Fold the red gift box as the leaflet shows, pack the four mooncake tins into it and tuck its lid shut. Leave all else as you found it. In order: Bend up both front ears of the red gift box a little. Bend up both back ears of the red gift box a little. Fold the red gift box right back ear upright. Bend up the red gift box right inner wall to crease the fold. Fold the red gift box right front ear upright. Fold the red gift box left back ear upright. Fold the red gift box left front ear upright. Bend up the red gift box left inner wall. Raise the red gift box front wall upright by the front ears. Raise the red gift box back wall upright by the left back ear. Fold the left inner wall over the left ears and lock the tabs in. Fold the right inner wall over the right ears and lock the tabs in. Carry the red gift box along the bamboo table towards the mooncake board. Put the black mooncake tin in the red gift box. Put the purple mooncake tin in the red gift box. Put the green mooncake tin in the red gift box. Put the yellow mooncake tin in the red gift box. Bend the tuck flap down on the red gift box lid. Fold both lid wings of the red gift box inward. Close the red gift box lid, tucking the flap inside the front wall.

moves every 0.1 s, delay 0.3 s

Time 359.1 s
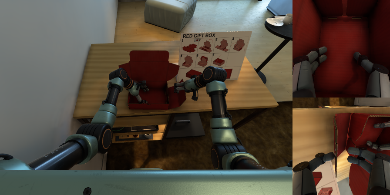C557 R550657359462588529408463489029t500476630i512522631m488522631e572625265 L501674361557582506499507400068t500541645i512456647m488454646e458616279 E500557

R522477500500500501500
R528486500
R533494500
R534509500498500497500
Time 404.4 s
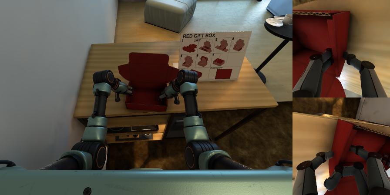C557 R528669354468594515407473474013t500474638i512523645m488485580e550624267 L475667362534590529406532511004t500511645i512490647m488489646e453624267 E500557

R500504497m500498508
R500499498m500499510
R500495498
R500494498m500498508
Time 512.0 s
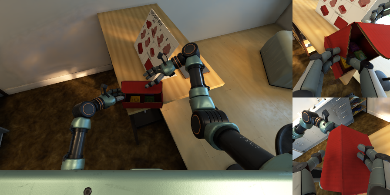C557 R503631355418552478498536593082t500450645i512549647m488549647e555609289 L469651351551548571586476454002t500509645i512490647m488490647e438631230 E500557

hold
R502504499502500500500 L500499498t500496498i500506498m500501500
R503508499503501500500 Lt500501500i500501500m500501500
R503509499503501500500 L500499498t500502500i500498500m500498500
R503508498503501501500 L499499496t500503500i500497500m500497500
R502505498 L499499491t500503500i500496500m500495500
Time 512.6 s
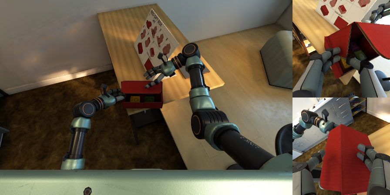C557 R504632355418553479498535594082t500450645i512549647m488549647e555610288 L469651351551548571586476454002t500509645i512490647m488490647e438631230 E500557

L498499487t500507500i500493500m500492500
L493498483t500515500i500486499m500485500
L487497481t500522500i500479499m500478500
L480496483t500527500i500474500m500474500
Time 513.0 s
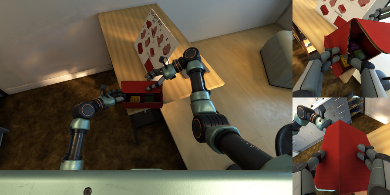C557 R505635355417553482499531595083t500449645i512549647m488550647e556611286 L468651349552548571585476454008t500513645i512487647m488488647e437631228 E500557

Rt500501501m500499500 L477495488t500521500i500478500m500479500
L485496494
L496498498
hold
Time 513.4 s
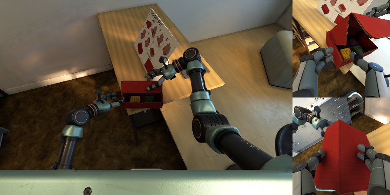C557 R505635355417553482499531595083t500449645i512549647m488550647e556611287 L463651342552548571586476454048t500533646i512468647m488468647e428629221 E500557

Lt500501500
hold
hold
R500503496508500499500t500509500i500492500 L490492501502504503500
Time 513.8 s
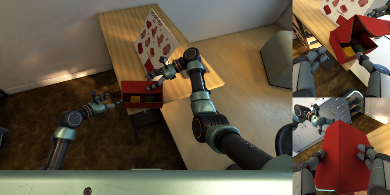C557 R505635356417553482499531595083t500449646i512549647m488550647e556611286 L459650340552548571585476454074t500546646i512455647m488455647e422627220 E500557

R500507493516500500500t500512500i500489500 L482484503503508505500
R499508492518500500500t500499499i500489500 L484484504504511507500
R500508494518500500500i500488500 L492488505505513508500
R501508496518500500500t500495500i500500499 L498491505505513508500
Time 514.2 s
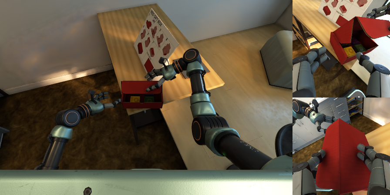C557 R505636355417554487500523597078t500453646i512546647m488550647e556613285 L456648341553548570584479450074t500546646i512454647m488455647e418626220 E500557

R501508496518500500500t500514499i500492498m500489500 L499491506505514508500
R501508496517500500500t500531495i500483496m500478498 L499491506504514508500
R500508496517500500500t500539490i500475494m500470496 L500491505504513508500
R500507496517500500500t500529492i500478495m500471496 L500492505505513508500
